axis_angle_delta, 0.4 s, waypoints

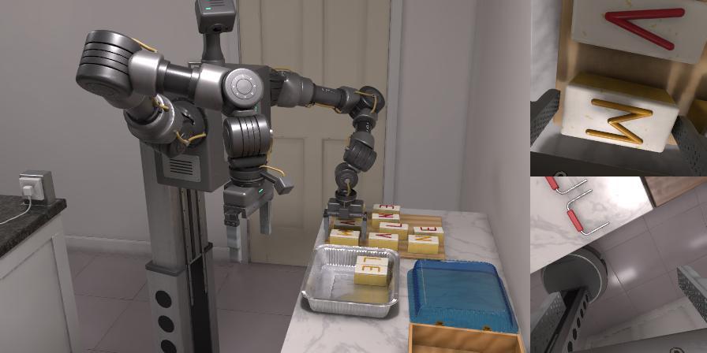R 412 -480 419, 0 0 -100, 0 -100 0, 110. L 318 322 49, 0 0 -100, 98 21 0, 110. Base. Camera 910 -1368 932, -43 83 -35, 89 45 -3

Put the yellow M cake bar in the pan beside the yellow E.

right position: 0.0 0.0 0.0
left position: 0.0 0.0 0.0; gripper: 8.0
base: 0.0 0.0 0.0
